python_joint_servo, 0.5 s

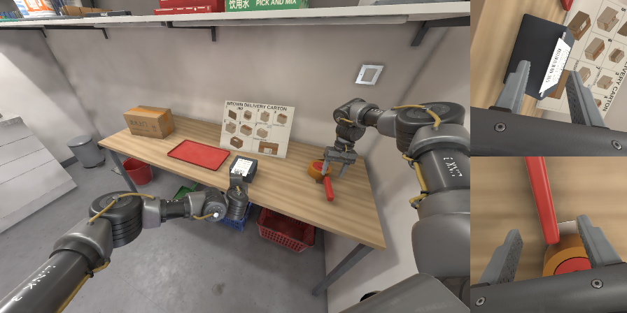R joints 105 52 -129 54 -79 27 122, 513 -602 100, -11 7 -99, 53 85 0, 61. L joints 72 -8 -105 79 -6 -69 14, 619 -183 90, 88 -29 -38, 36 -12 93, 41. Torso joints 700. Base. Head -17 38. Camera 133 -26 609, 76 -23 -61, -30 -96 0
right.servo_j([1.826, 0.903, -2.252, 0.949, -1.386, 0.478, 2.130])
right.gripper.move(0.061)
left.servo_j([1.249, -0.147, -1.824, 1.380, -0.105, -1.210, 0.251])
left.gripper.move(0.041)
torso.move(0.700)
base.move(0.000, 0.000, 0.000)
head.move(-0.300, 0.659)

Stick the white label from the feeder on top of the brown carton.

right.servo_j([1.823, 0.901, -2.254, 0.944, -1.385, 0.481, 2.126])
left.servo_j([1.243, -0.187, -1.824, 1.268, -0.101, -1.139, 0.244])
